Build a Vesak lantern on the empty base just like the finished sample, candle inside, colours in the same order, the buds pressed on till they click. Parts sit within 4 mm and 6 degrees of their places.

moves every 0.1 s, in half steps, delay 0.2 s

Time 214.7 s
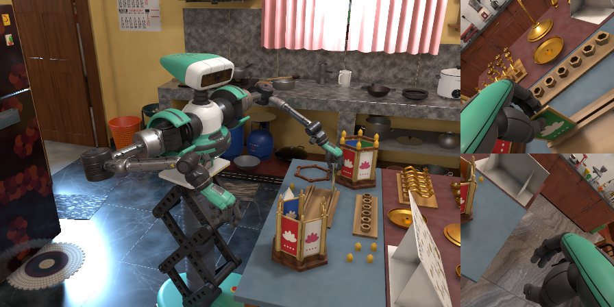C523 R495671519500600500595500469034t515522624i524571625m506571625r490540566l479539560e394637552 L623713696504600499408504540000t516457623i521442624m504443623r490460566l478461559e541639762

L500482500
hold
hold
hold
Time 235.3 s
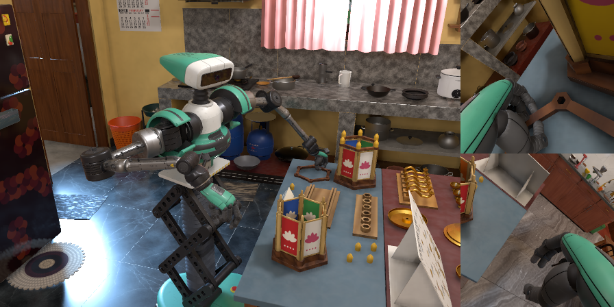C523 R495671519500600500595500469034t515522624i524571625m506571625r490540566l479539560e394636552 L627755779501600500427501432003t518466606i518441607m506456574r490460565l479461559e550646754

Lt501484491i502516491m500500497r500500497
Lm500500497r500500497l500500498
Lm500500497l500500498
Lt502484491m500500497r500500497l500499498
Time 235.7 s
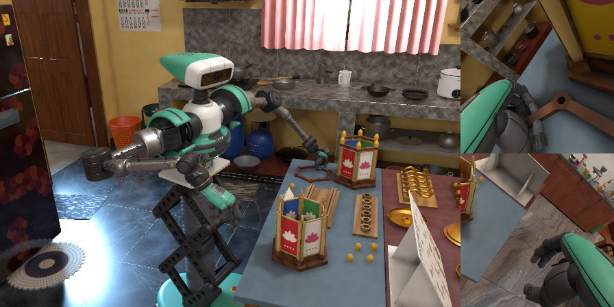C523 R495671519500600500595500469034t515522624i524571625m506571625r490540566l479539560e394636552 L628755778501600500427501432002t517466606i519442608m506456569r491460561l479461556e550646754

hold
L500500500500502502500m500500497r499499497l500499498
L500492500
L500478500m500500497l500499498
L500468500
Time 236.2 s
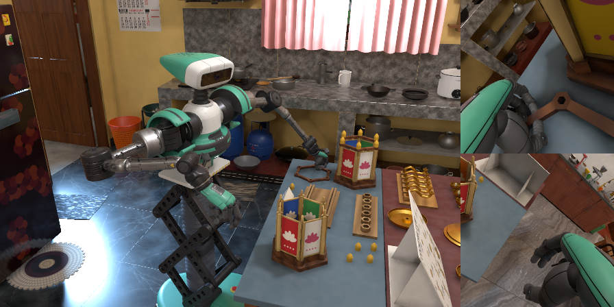C523 R495671519500600500595500469034t515522624i524571625m506571625r490540566l479539560e394636552 L628755779500600500426501433001t518466606i519442608m506456566r490459558l479460553e550646754

L500466500m500499498r500499499
L500476500
hold
Lr500498499l500499499
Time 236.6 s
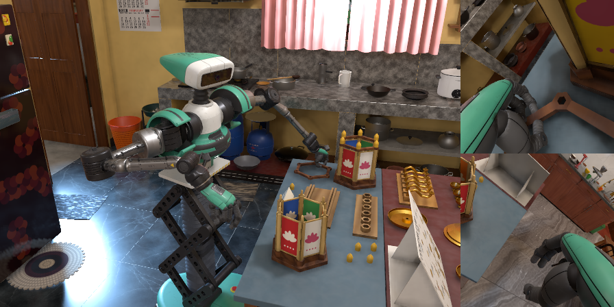C523 R495671519500600500595500469034t515522624i524571625m506571625r490540566l479539560e394636552 L627749779501600500426501433001t518465606i519442607m506456563r490459557l478459552e548642757

L500498500
L500498500
L500488500
L500472498
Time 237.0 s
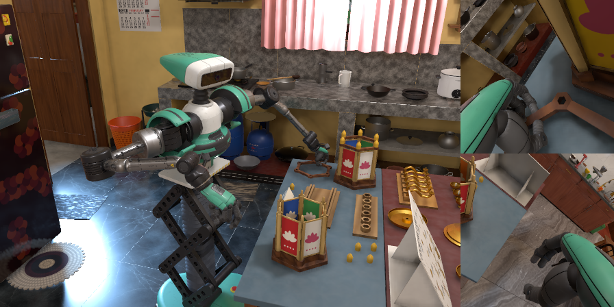C523 R495671519500600500595500469034t515522624i524571625m506571625r490540566l479539560e394636552 L628749779500600500426500433002t518465606i519442608m506455563r490457556l478458551e547642757

L498452490500504502500
L493438477500508502500
L486438456500512500500
L480446428500518500500e459476528
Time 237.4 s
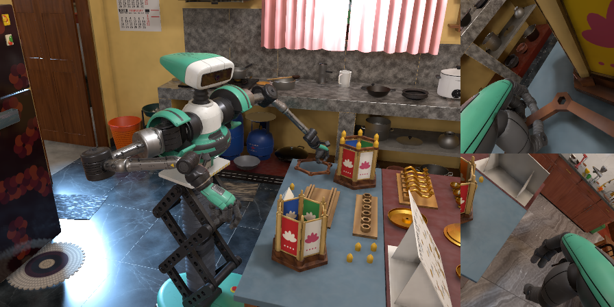C523 R495671519500600500595500469034t515522624i524571625m506571625r490540566l479539560e394636552 L627742777500600500425500434002t518466606i519442608m506455563r490457556l478458551e543637761

L477456410498524500500
L474464401498526502500
L473468399500526502500
L473470397498528502500
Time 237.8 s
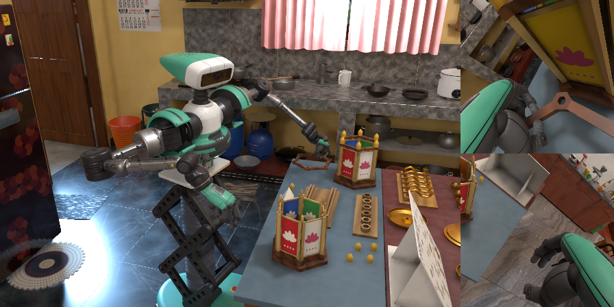C523 R495671519500600500595500469034t515522624i524571625m506571625r490540566l479539560e394637552 L623731762501600501416501445002t518466606i519442608m506455563r490457556l478458551e535633766

L473472397498528502500
L473470399498528502500
L473470399500526502500
L473470399500526500500
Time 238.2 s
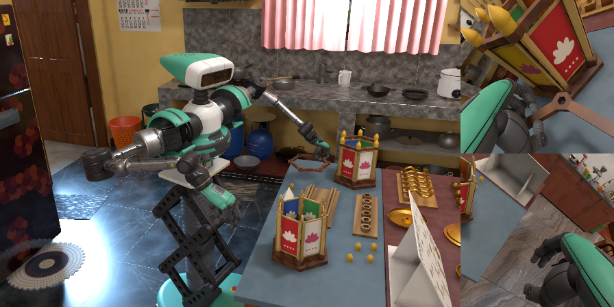C523 R495671519500600500595500469034t515522624i524571625m506571625r490540566l479539560e394636552 L618724740500600500407500463002t518466606i519442608m506455563r490457556l478458551e533631767

L473470397498528500500e507508497
L473470397498528502500e509512497
L475470399498526502500
L472470401500526502500
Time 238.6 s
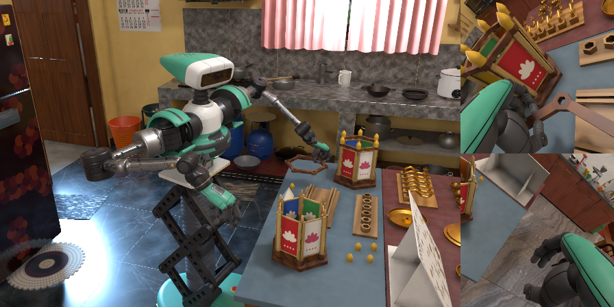C523 R495671519500600500595500469034t515522624i524571625m506571625r490540566l479539560e394636552 L613718718500600500402500482002t518466606i519442608m506455563r490457556l478458551e534632766

L473470399500528502500
L473470399498528500500
L473470399498526500500
L473468399500526500500
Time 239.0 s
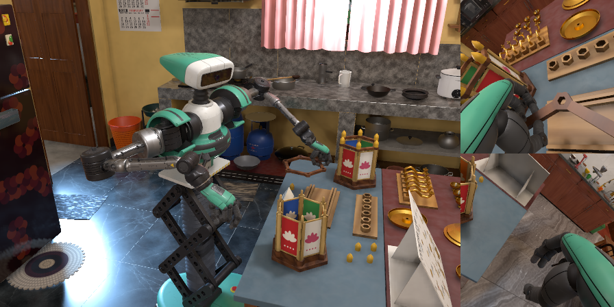C523 R495671519500600500595500469034t515522624i524571625m506571625r490540566l479539560e394636552 L608712696500600500400500501002t518466606i519442608m506455563r490457556l478458551e540634763

L475468399500528502500
L473470399500528502500
L473470399498526500500
L473468399498526500500
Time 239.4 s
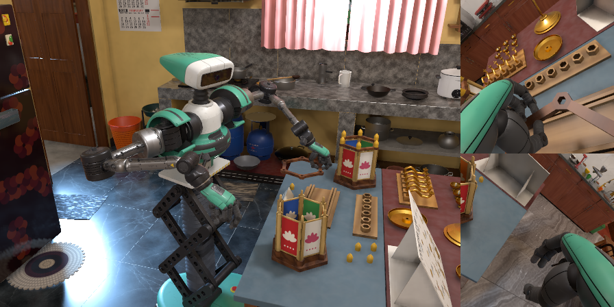C523 R495671519500600500595500469034t515522624i524571625m506571625r490540566l479539560e394636552 L603705675500600500402500521002t518466606i519442608m506455563r490457556l478458551e549637756

L474468401500526500500
L475468399500526502500
L473470399498528502500e546508432
L473470399498528500500e545500430
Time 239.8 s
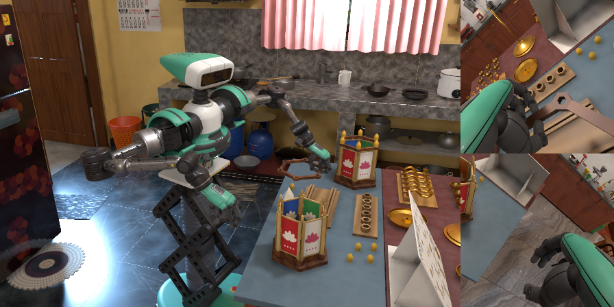C523 R495671519500600500595500469034t515522624i524571625m506571625r490540566l479539560e394636552 L597699653500600500408500540002t518466607i519442608m506455563r490457556l478458551e560641745

L472468401498526500500
L472470401500526500500
L473468399500526500500
L473468399498526500500
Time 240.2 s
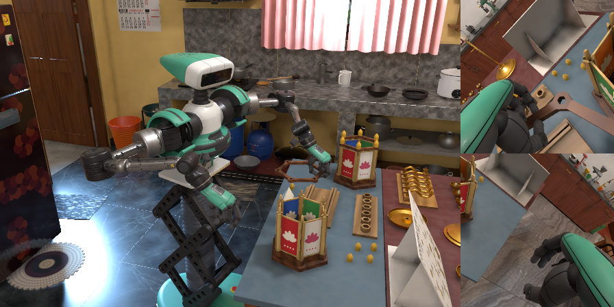C523 R495671519500600500595500469034t515522624i524571625m506571625r490540566l479539560e394637552 L592693631499600499418500557003t518466607i519442608m506455563r490457556l478458551e569642729

L475468399498526500500
L472468401498528500500e517488416
L472468401498528500500
L472468401498526500500
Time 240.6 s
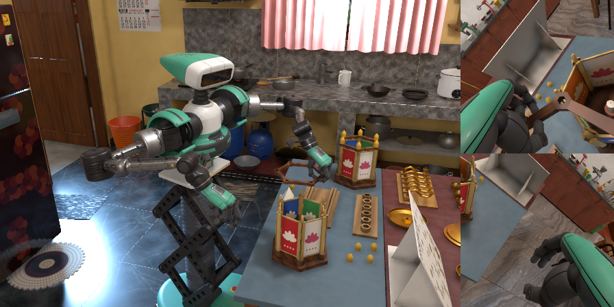C523 R495671519500600500595500469034t515522624i524571625m506571625r490540566l479539560e394637552 L587686610499600500431500572003t518466607i519442608m506455563r490457556l478458551e575641711

L473472399498526500500
L473476399498526500500
L476496403498526500500
L478526416498522500500e483510423
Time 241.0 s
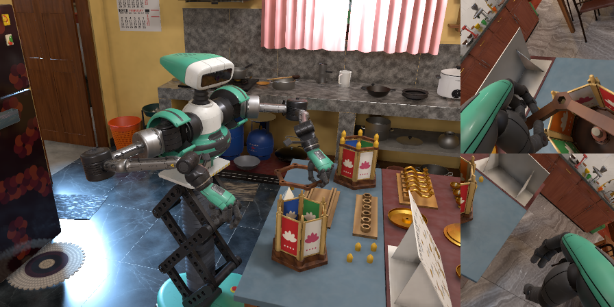C523 R495671519500600500595500469034t515522624i524571625m506571625r490540566l479539560e394637552 L581680588499600499446500584003t518466607i519442608m506455563r490457556l478458551e575640691

L483550439498516500500e484518443
L491560466498510500500e489526468
L498558488e494524489
L500546498
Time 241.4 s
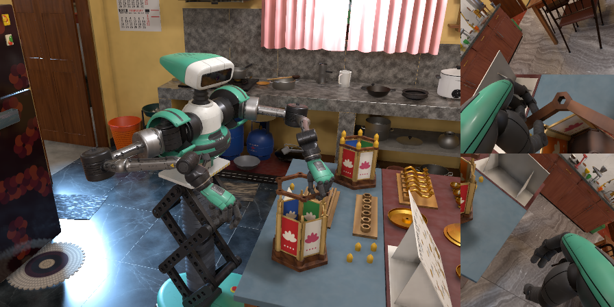C523 R495671519500600500595500469034t515522624i524571625m506571625r490540566l479539560e394636552 L577686572499600499459500591003t518466607i519442608m506455563r490457556l478458551e572643679

L500528502t503483491i503516489
hold
hold
hold
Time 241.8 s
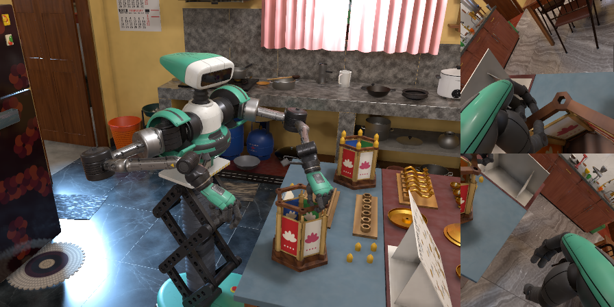C523 R495671519500600500595500469034t515522624i524571625m506571625r490540566l479539560e394636552 L577695571499600499460500592003t518466607i518442608m506455563r490457556l478458551e571646679

hold
hold
L500500500502502500500
L500500500504506501500
L500500500504506501500
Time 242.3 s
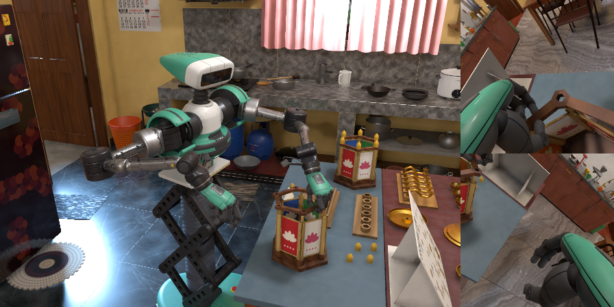C523 R495671519500600500595500469034t515522624i524571625m506571625r490540566l479539560e394636552 L577695571499600499461500592003t519466607i518442608m506455563r490457556l478458551e571646679

L502500500502506502500
L500502500502506502500
L500502500502506502500
L500500500502506502500
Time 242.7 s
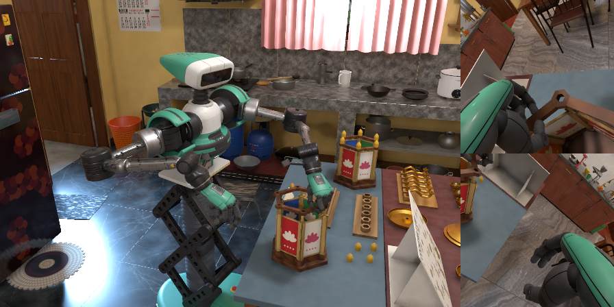C523 R495671519500600500595500469034t515522624i524571625m506571625r490540566l479539560e394636552 L578695571498600501465498594003t519466607i518442608m506455563r490457556l478458551e571646678

L500500500502506500500
L500500500502508500500
L500502500504506503500
L500500498502506502500
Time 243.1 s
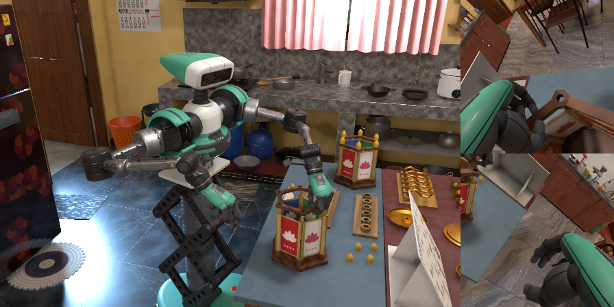C523 R495671519500600500595500469034t515522624i524571625m506572625r490540566l479539560e394636552 L578696571497600503470497595003t519466607i518442608m506455563r490457556l478458551e571646677

L500500498502506500500
L500500500
hold
hold
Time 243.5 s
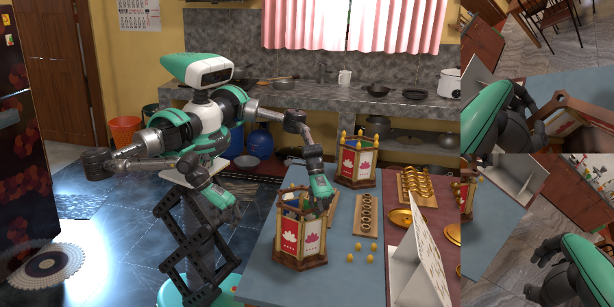C523 R495671519500600500595500469034t515522624i524571625m506571625r490540566l479539560e394636552 L578696571497600504473495596003t519466607i518442608m506455563r490457556l478458551e570646676

hold
L500502502500500502500t501483490
L500508502
L500510500
L500508500
L500508500
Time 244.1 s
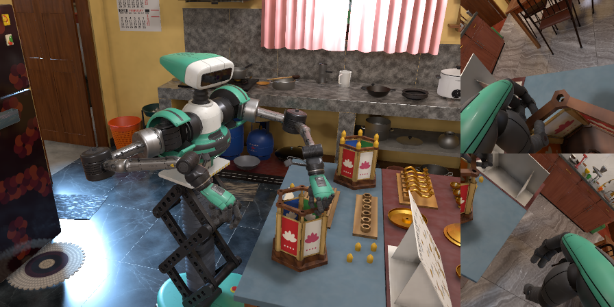C523 R495671519500600500595500469034t515522624i524571625m506571625r490540566l479539560e394636552 L578697571496600504473495596003t519466607i518442608m506455563r490457556l478458551e570647677

L500508500
hold
hold
hold
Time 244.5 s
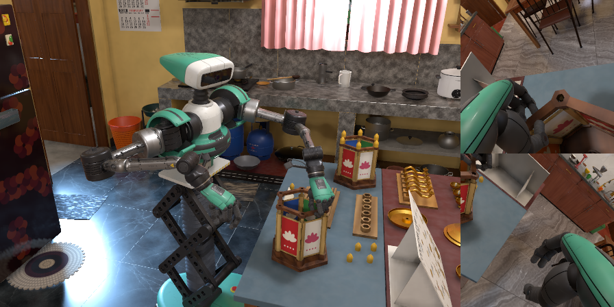C523 R495671519500600500595500469034t515522624i524571625m506571625r490540566l479539560e394636552 L578699571496600504473495596003t519466607i518442608m506455563r490457556l478458551e570648677

L500508502
L500516502
L500520500500498500500
L500518500
L498510500
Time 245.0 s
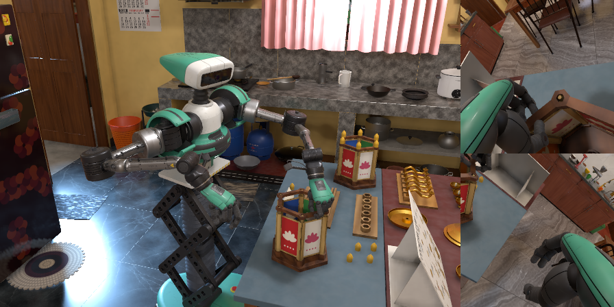C523 R495671519500600500595500469034t515522624i524571625m506571625r490540566l479539560e394636552 L578701571496600504473495596003t519466607i518442608m506455563r490457556l478458551e570649677

hold
hold
hold
Lt500487493i503512492
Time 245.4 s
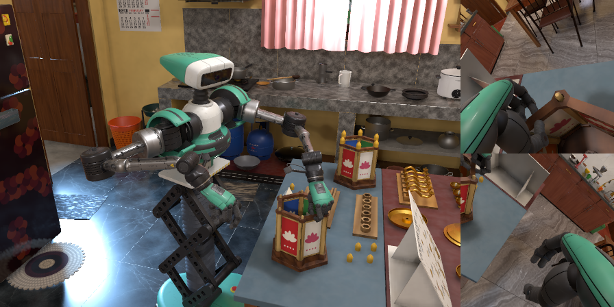C523 R495671519500600500595500469034t515522624i524571625m506572625r490540566l479539560e394636552 L577703571496600504472495596003t519466607i518442608m506455563r490457556l478458551e570650677

L500502500t500495498i501504498
Lt500501500i499500500
L500502502t499502500i497499500
Lt500503500i499498500
Li500497500
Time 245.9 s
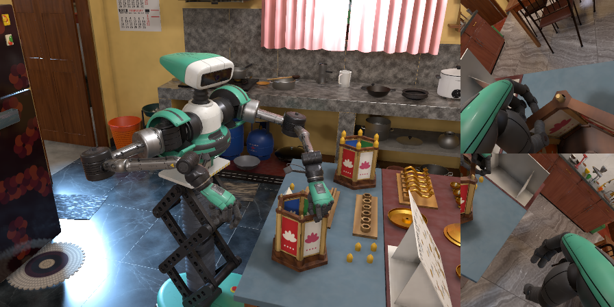C523 R495671519500600500595500469034t515522624i524571625m506571625r490540566l479539560e394636552 L577703571496600504472495596004t519467607i519441608m506455563r490457556l478458551e570650677

Lt500505501i499493500m500500502r500501501l500501501
Lt499506501i499492500m500501506r500501502l501503503
Lm500502507r500502506l500501504
Lt499502499m500501507r500501504l501502504
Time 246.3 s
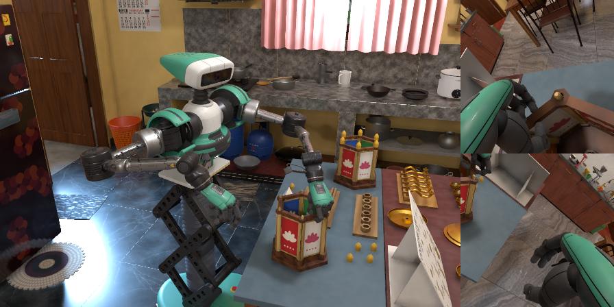C523 R495671519500600500595500469034t515522624i524571625m506571625r490540566l479539560e394636552 L577704571496600504472495596011t519472607i518436608m506455564r490457556l478458551e570650677

Lm500500506r500503504l501501505
Lr500502504
hold
Ll500500502
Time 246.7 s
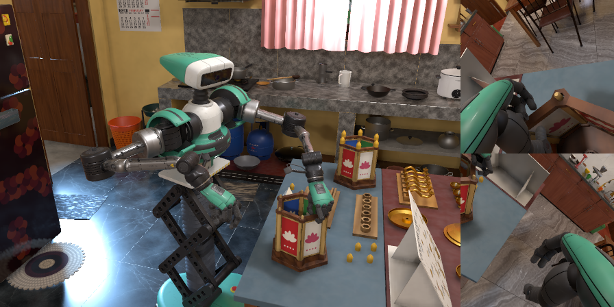C523 R495671519500600500595500469034t515522624i524571625m506571625r490540566l479539560e394636552 L577704571496600504472495596016t518475607i517432608m506457573r490460562l479461557e570650677

Lr500499501
Lr500499501
Lr500499501
L500496500
L500484500
L500470500m500500501
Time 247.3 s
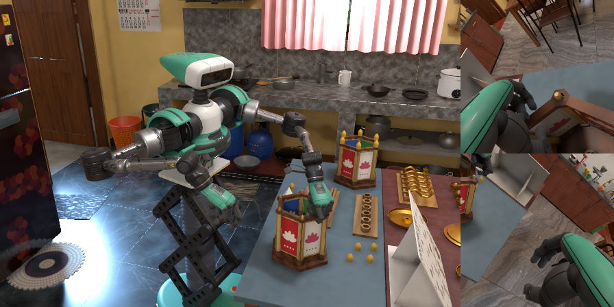C523 R495671519500600500595500469034t515522624i524571625m506572625r490540566l479539560e394636552 L577703571496600504472495596016t518475607i517432608m506457574r490460566l479461560e570650677

L500460500
L500456500
L500462500e504480501
L500472500e504480501
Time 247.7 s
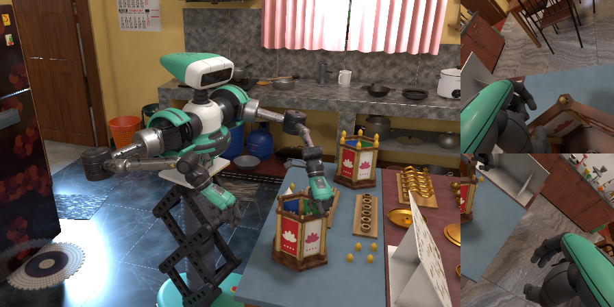C523 R495671519500600500595500469034t515522624i524571625m506572625r490540566l479539560e394636552 L577696571496600504472495596016t518475607i517431608m506457575r490460566l479461560e570647677

L500486502
hold
hold
hold
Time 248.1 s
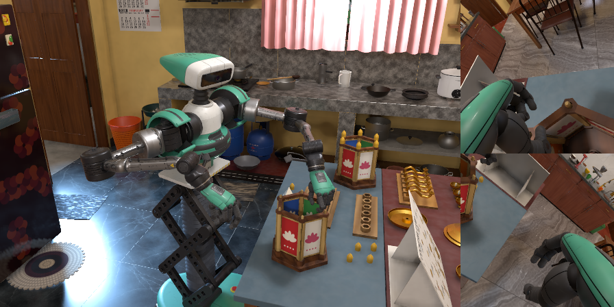C523 R495671519500600500595500469034t515522624i524571625m506571625r490540566l479539560e394637552 L578692571496600504472495596016t518475607i517431608m506457575r490460566l479461560e571644677

Lt500500501i500499502
Lt500506508i500491510m499499511
Lt500518516i501478516m499487533
Lt500528515i504471513m499456547
Lt498529508i506474505m501443537
Lt499519501i503486500m501452516
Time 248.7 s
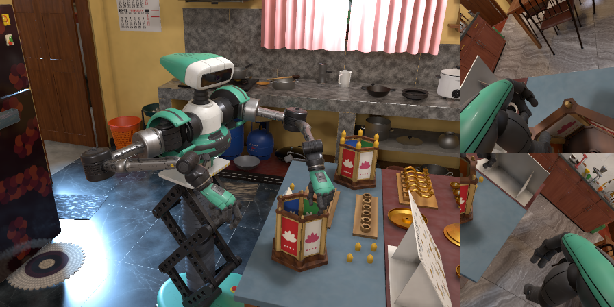C523 R495671519500600500595500469034t515522624i524571625m506571625r490540566l479539560e394636552 L577692571496600504472495596051t518492622i518409624m505443609r490460566l479461560e571645677

Lt498508499i503495499m501475502
Lt499504499
hold
hold
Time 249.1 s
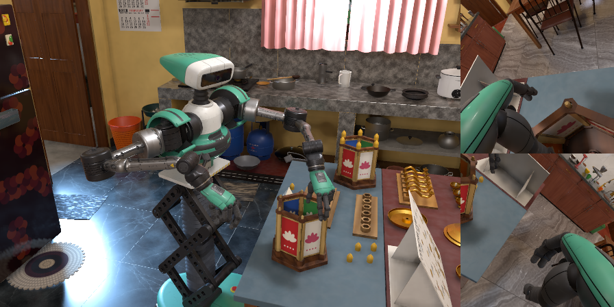C523 R495671519500600500595500469034t515522624i524571625m506571625r490540566l479539560e394636552 L577692571496600504472495596096t516511623i523397625m506395626r490460566l479461560e571645677

hold
L500482500t500494502i500503500m500505500
L500460502t500489502i500509500m500511500
L502440512t500489501i500508499m500511499
L506434527500498498500t500489500i501505499m500511500
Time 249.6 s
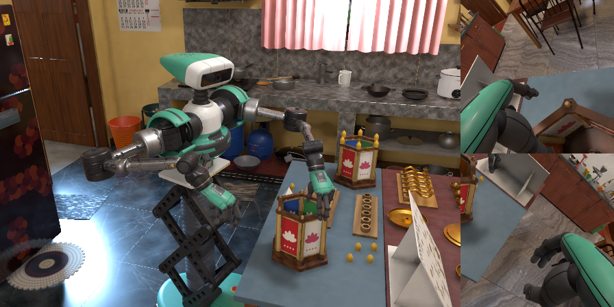C523 R495671519500600500595500469034t515522624i524571625m506571625r490540566l479539560e394636552 L578690571496600504472495596096t515510624i523401627m506397626r490460566l479461560e571643677

L512446556500494498500t499491499i501507499m500512500
L516468585500492500500t499489500i500511500m500512500
L521496602500492500500t500488500i500511500m500512500e518496600
L521518604500492500500t500488500i500511500m500511500
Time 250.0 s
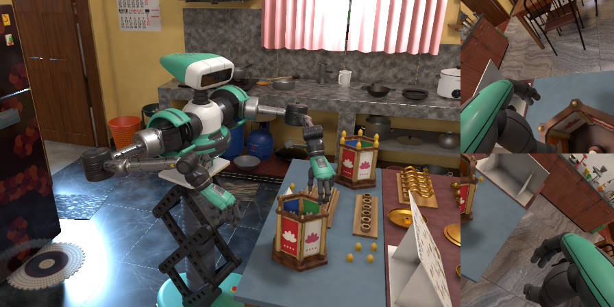C523 R495671519500600500595500469034t515522624i524571625m506571625r490540566l479539560e394636552 L579678579497600503470496595068t515495624i524412626m506413625r490460566l479461560e574639688

L521528604500492500500t500491500i500505500m500505500
L519532604500490500500t500498500i500505500m500504500
L519534604502490500500t500498500
L521534604502492500500t501495499i500505499m500504499l500500499
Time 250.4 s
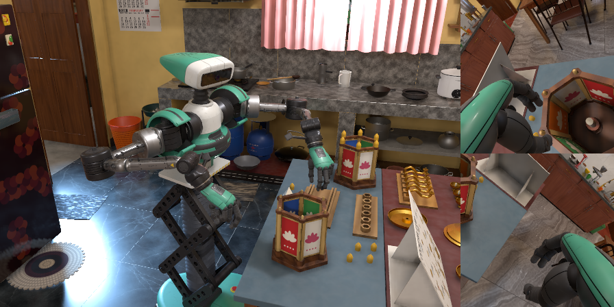C523 R495671519500600500595500469034t515522624i524571625m506571625r490540566l479539560e394636552 L583681601498600502464497593044t515482624i524423626m506424625r490460566l479461560e575641710

L521534604500492500500t500499500i500501500m500501500l501500500
L519532604500490500500t500499500l501500500e465492598
L519532604502490500500t500501500
L519532602502492500500m500499500
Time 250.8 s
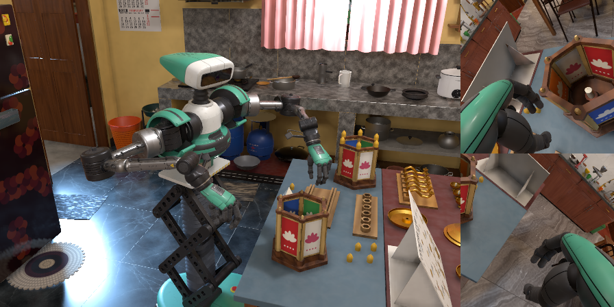C523 R495671519500600500595500469034t515522624i524571625m506572625r490540566l479539560e394636552 L586688623498600501457498590039t515480624i524426625m506427625r490460566l479461559e568642731

L517532602500492500500
L515532603500490500500
L511532605500490500500
L509532604500492500500
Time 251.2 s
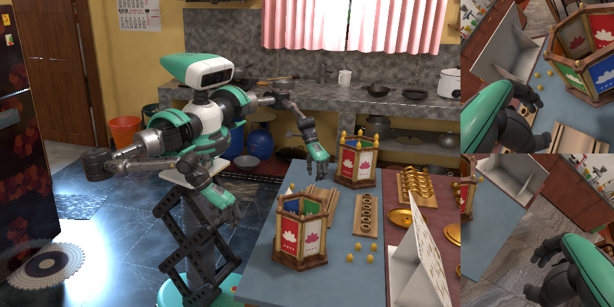C523 R495671519500600500595500469034t515522624i524571625m506571625r490540566l479539560e394637552 L590695645498600501451498587040t515481624i524426626m506426625r490460566l479461559e556639750

L507532604500492500500
L505532604500490498500
L499532603500490498500
L495530604500490500500
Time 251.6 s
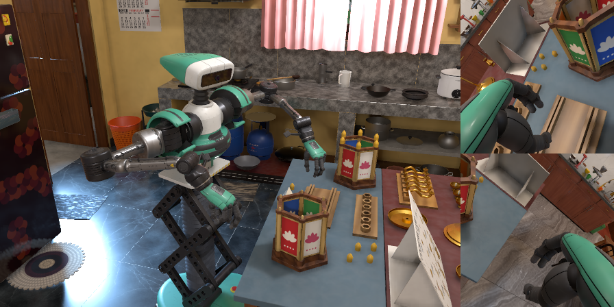C523 R495671519500600500595500469034t515522624i524571625m506571625r490540566l479539560e394637552 L591702668499600501446499584040t515481624i524426626m506426625r490460566l479461559e541634763

L491530604500492500500e427474532
L485532603500492500500
L477530602500492500500
L469532601500492500500
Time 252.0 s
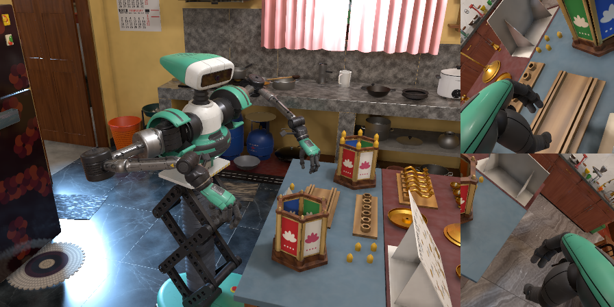C523 R495671519500600500595500469034t515522624i524571625m506571625r490540566l479539560e394637552 L589709689500600500440500580040t515481624i524426626m506426625r490460566l479461559e524627770

L468540594500492500500
L469550588500492500500
L475564573500494500500
L481576558500496500500
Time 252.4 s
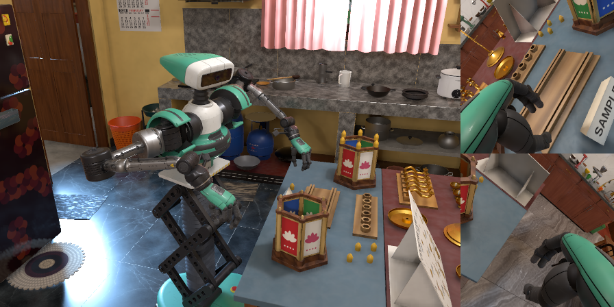C523 R495671519500600500595500469034t515522624i524571625m506572625r490540566l479539560e394637552 L582717710500600500435500576040t515481624i524426626m506426625r490460566l479461559e511622772

L488576537
L495566519502498500500
L499550508
L500534502
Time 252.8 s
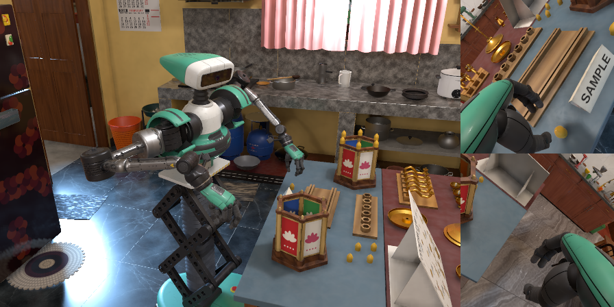C523 R495671519500600500595500469034t515522624i524571625m506571625r490540566l479539560e394637552 L578732720500600499433501575040t515481624i524426626m506426625r490460566l479461559e513628772

L500518500
hold
hold
hold
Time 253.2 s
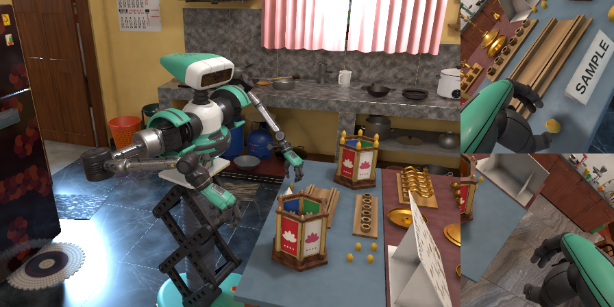C523 R495671519500600500595500469034t515522624i524571625m506572625r490540566l479539560e394637552 L578738721500600500433500574040t515481624i524426626m506426625r490460566l479461559e516630772

L500514500
L500528500
L502538500
L500540500
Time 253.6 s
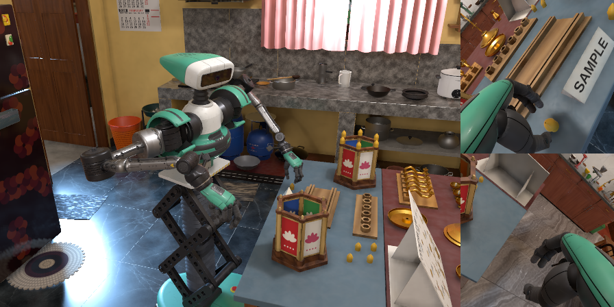C523 R495671519500600500595500469034t515522624i524571625m506571625r490540566l479539560e394637552 L578741721500600500433500574040t515481624i524426626m506426625r490460566l479461559e517632772

L500534500500502500500
L500524502
L500512500
hold
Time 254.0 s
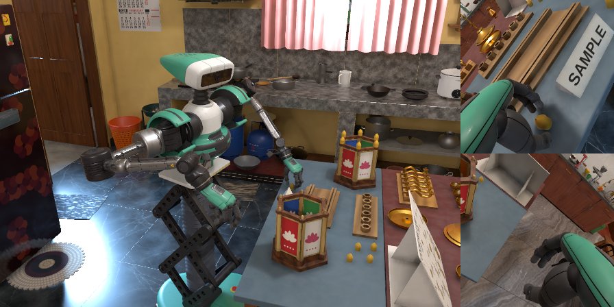C523 R495671519500600500595500469034t515522624i524571625m506571625r490540566l479539560e394637552 L578749721500600500434500575040t515481624i524426626m506426625r490460566l479461559e519637772

L500500500
hold
Lt501493500i497506500m498505500
Lt500490501i498504501m498504501
Lt501490501i499504501m498504501
Lt501491500i500504500m499504501
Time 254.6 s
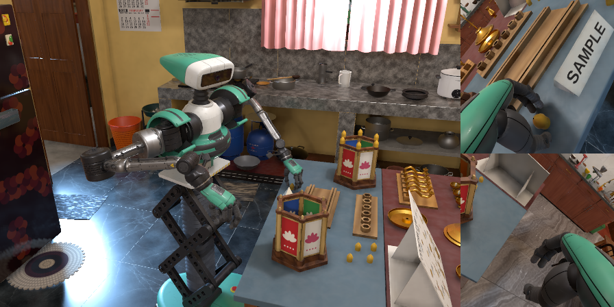C523 R495671519500600500595500469034t515522624i524571625m506571625r490540566l479539560e394637552 L578749721500600500434500575034t516477624i522429626m505428625r490460566l479461559e519638772

Li500505500m500505501
Li499506500m500505500
Lt500498500i499506500m500506499
Lt500496499i499507499m500507498
